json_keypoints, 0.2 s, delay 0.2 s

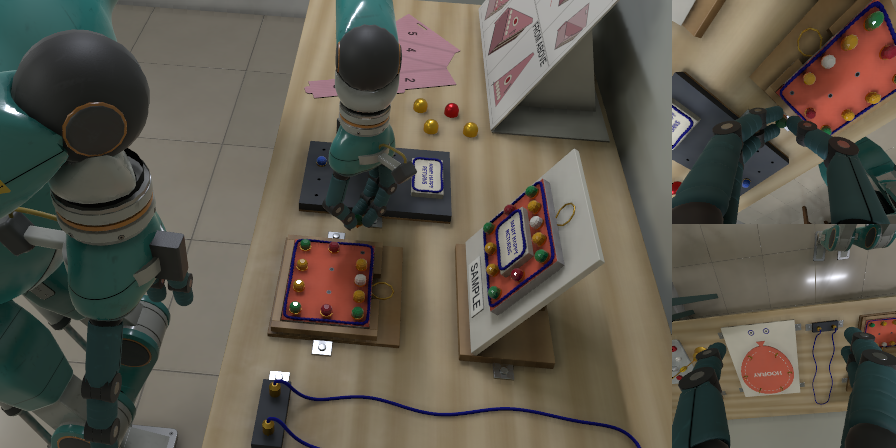R 359 -415 264, 0 0 -100, 0 100 0, 126, tips 0 -75 146, 12 74 147, -12 74 147. L 480 3 62, 0 0 -100, -67 -74 0, 4, tips 0 11 146, 12 -9 147, -12 -12 147. Base. Camera 544 -755 744, -9 73 -68, 99 15 3
{"right": {"points": [358.8, -414.8, 384.3, 358.8, -487.9, 264.4, 358.8, -341.8, 264.3], "thumb": [0.0, -74.9, 145.6], "index": [11.5, 73.6, 146.7], "middle": [-11.5, 73.6, 146.7]}, "left": {"points": [480.3, 2.0, 182.4, 472.1, -6.5, 62.3, 488.6, 11.7, 62.4], "thumb": [0.0, 11.5, 145.9], "index": [11.5, -8.7, 146.7], "middle": [-11.5, -11.5, 147.3]}, "base": [0.0, 0.0, 0.000]}

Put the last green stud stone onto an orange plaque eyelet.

{"right": {"points": [358.7, -414.6, 384.3, 358.7, -487.6, 264.3, 358.7, -341.5, 264.3]}, "left": {"points": [489.6, -23.1, 173.3, 484.0, -30.0, 53.2, 497.5, -15.2, 53.4], "thumb": [0.0, 7.9, 144.6], "index": [11.5, -7.5, 146.3], "middle": [-11.5, -7.5, 145.9]}}
